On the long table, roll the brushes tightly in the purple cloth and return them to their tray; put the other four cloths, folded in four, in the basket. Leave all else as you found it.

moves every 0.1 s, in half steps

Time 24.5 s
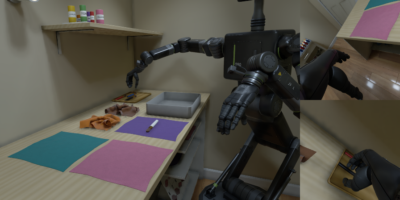C514 R468572632500600500407500536031t515523624i521570626m504570626r488570621l473573609e562503653 L568569421500600500585500553096t515512623i521394624m504394625r487393622l472396602e649569433

R478526566
R482534558
R484544548
R485548541
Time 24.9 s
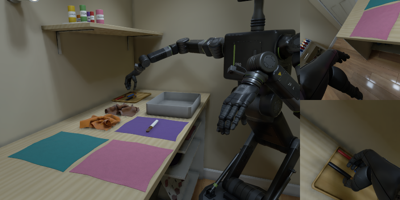C514 R463579647500600500407500536031t515523624i521570626m504570626r488570621l473573609e560505652 L568569421500600500585500553096t515512623i521394624m504394625r487393622l472396602e649569433

R486550539
R487546536
R492530523
hold
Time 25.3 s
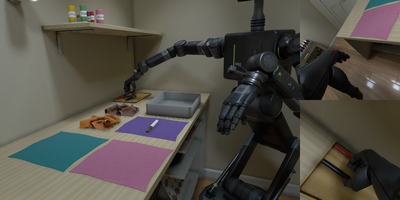C514 R461589654500600499407500536031t515523624i521570626m504570626r488570621l473573609e556509650 L568569421500600500585500553096t515512623i521394624m504394625r487393622l472396602e649569433

hold
hold
hold
hold
R500496496
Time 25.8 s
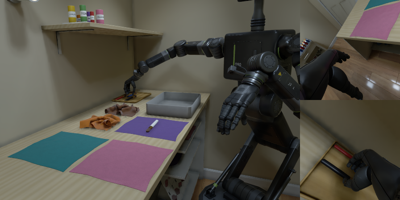C514 R461589654500600500407500536031t515523624i521570626m504570626r488570621l473573609e556509650 L568569421500600500585500553096t515512623i521394624m504394625r487393622l472396602e649569433

hold
R500496496
hold
hold
R501508497
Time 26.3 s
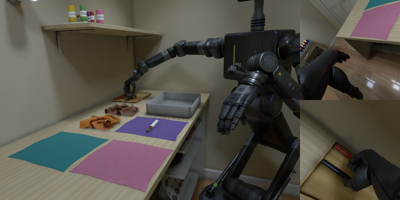C514 R460589654500600500407500536031t515523624i521570626m504570626r488570621l473573609e556509650 L568569421500600500585500553096t515512623i521394624m504394625r487393622l472396602e649569433

R501518497
R501526497
R500528500
R500526500
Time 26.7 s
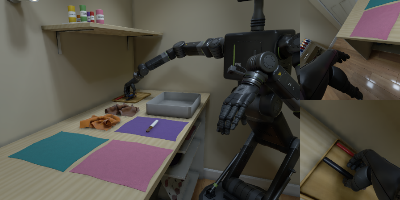C514 R460594654500600500407500536031t515523624i521570626m504570626r488570621l473573609e554511649 L568569421500600500585500553096t515512623i521394624m504394625r487393622l472396602e649569433

R502522499
R501512497
hold
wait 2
Rt500506500i500494500m500494500r500496500l500495500
